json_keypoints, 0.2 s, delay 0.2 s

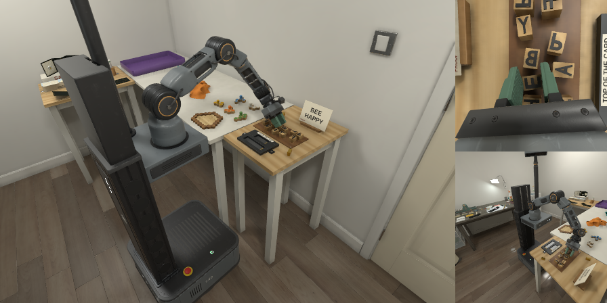R 589 -154 41, 3 -67 -74, -100 -5 0, 30. Base. Camera -316 -840 702, 51 63 -59, 75 -66 -5
{"arm": {"points": [585.6, -74.0, 130.7, 613.8, -152.9, 41.3, 564.2, -155.2, 41.4]}, "base": [0.0, 0.0, 0.000]}

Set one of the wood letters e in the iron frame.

{"arm": {"points": [585.2, -74.5, 135.3, 598.9, -153.9, 45.9, 578.7, -154.9, 45.9]}}
